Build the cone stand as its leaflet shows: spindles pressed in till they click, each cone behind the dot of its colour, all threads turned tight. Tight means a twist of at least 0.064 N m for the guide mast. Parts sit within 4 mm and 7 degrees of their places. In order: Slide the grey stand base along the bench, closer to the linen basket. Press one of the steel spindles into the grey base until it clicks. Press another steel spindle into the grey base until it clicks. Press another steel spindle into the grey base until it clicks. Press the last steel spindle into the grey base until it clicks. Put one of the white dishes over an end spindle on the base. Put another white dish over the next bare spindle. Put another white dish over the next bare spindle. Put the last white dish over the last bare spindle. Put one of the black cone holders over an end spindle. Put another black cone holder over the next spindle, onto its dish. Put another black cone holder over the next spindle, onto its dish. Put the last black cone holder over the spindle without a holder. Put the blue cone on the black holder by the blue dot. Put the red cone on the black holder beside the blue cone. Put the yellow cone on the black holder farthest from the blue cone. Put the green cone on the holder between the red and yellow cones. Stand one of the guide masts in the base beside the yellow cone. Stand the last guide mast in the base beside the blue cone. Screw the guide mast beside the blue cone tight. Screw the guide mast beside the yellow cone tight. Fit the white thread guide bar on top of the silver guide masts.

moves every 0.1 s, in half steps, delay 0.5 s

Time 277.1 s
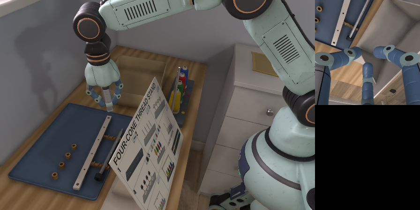C538 R475618403513599505597488479022t500481646i517510646m484510646e549529398

hold
hold
hold
hold
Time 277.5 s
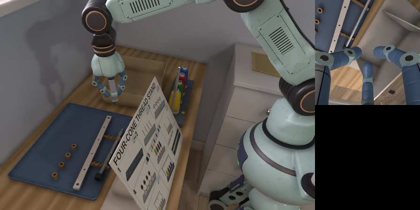C538 R477618415513599505597488479022t500481646i517510646m484510646e551529410

hold
R500524502
R500552500500500498500
R498582500499500496500
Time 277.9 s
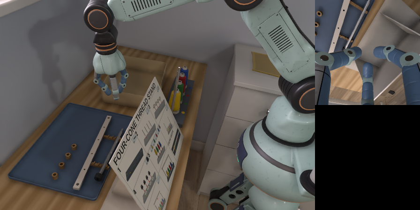C538 R477618416513599505597488479022t500481646i517510646m484510646e551529413

R496606503501498494500
R497618505500498492500
R498622502500500492500
R498616502500500492500
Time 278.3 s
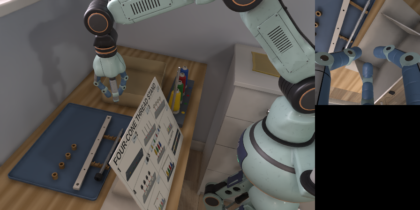C538 R477621416514599505597488479022t500481646i517510646m484510646e551530413

R498606502499500494500
R500582502500500498500
R500556500
R500528500500500500500
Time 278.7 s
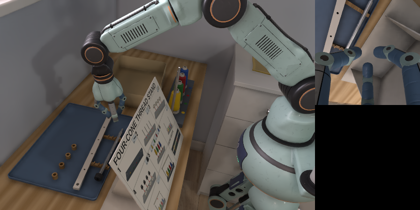C538 R477644417520598506596482480022t500481646i517510646m484510646e542540413

hold
R500500500
hold
hold
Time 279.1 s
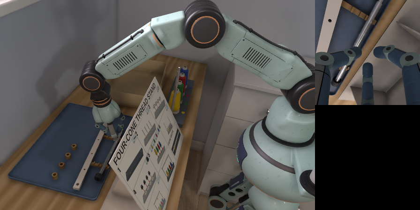C538 R477665417524597506595478480022t500481646i517510646m484510646e534555414

hold
R500520498500498500500
R499540496500498498500
R500546498
R500542500
R500534500
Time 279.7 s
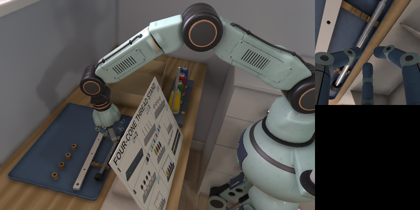C538 R477667417524597505595478479022t500481646i517510646m484510646e533557414

R502524500
R502514500
hold
hold
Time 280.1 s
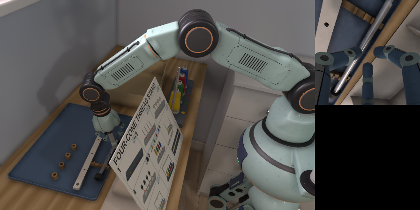C538 R477674417525597506595477480022t500481646i517510646m484510646e531562414

Rt500505500i497498500m503498500
hold
Ri496498500m503498500
Rt500499500i496498500m504497500
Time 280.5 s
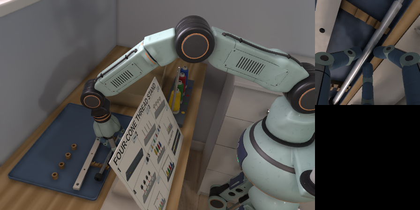C538 R477680417525597506595477480022t500481646i517510646m484510646e530566414

Ri496498500
Ri496497500m504497500
Ri496497500m505497500
Ri501500500m505497500
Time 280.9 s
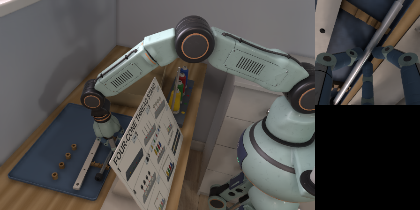C538 R477680417525597505595477480017t500484647i515508646m485509646e530566414

Rm505496500
Rm506495499
Rt500502499i498499499m503497498
Rt500510496i488493494m512492492
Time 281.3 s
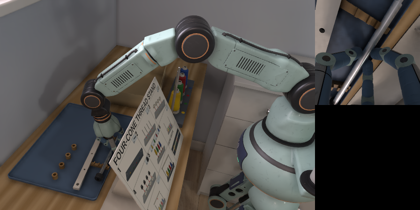C538 R477680417525597505595477480014t500482647i511507647m488507647e530566414

Rt500518491i479488486m520487484
Rt500522488i475485482m525483479
hold
hold
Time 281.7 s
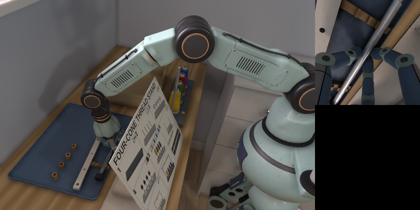C538 R477680417525597505595477480012t500482647i512507647m492506648e530566414

R500480500m522485481
R498454500
R497426507504498501500
R495408517508496500500
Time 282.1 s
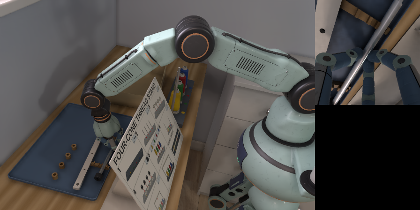C538 R477680417525597505595477480004t500484646i507505644m496505645e530566414

R491406538513498502500
R487414560516500501500
R488426578521502502500
R496438584523502504500
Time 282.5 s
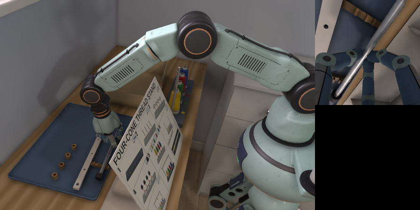C538 R477673417524597506595477480003t500484646i506504644m496504645e531563414

R506444586523500504500
R513448589525498503500
R521452590527496503500
R527454587527494505500
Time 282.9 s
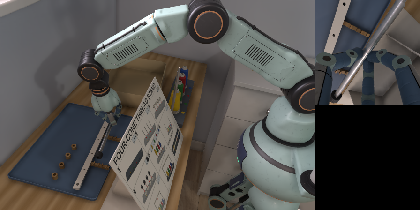C538 R474653428523596517596481479003t500484646i506504644m496504645e536552415

R533456585527494505500
R539458584529492503500
R542460584529490503500
R546462583529490503500
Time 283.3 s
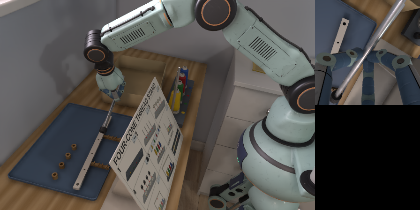C538 R476641448519592534597488477003t500484646i506504644m496504645e540545419

R550464578529488501500
R552466578530488498500
R553468577530488498500
R555470577530488498500
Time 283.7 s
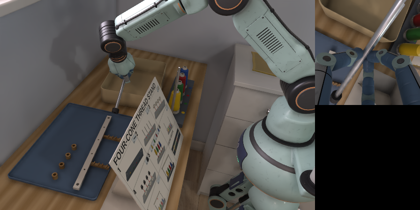C538 R483631467514584553598496480003t500484646i506504644m496504645e547535423

R557470575530488498500
R559472574530488498500
R563472575528488499500
R563472573528490499500
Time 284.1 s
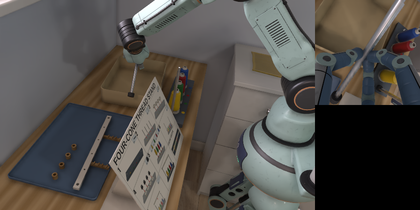C538 R494623485508570571599500488003t500484646i506504644m496504645e555527425

R565474575528490499500
R567474575528490499500
R569476574529492501500
R569476574527494501500
